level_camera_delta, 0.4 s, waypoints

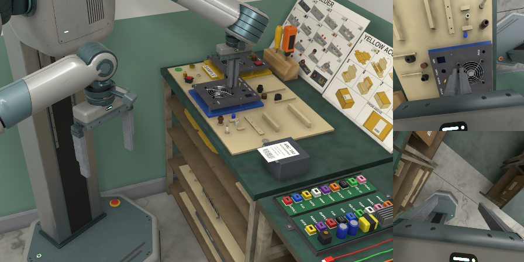R -207 728 940, 0 100 0, -64 0 -77, 128. L 150 932 1687, 0 100 0, -93 0 -37, 8. Base. Camera 1027, 1 57 82, 100 -1 0

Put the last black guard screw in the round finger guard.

R500500500500500500500 L473510562500500500497 B500500500
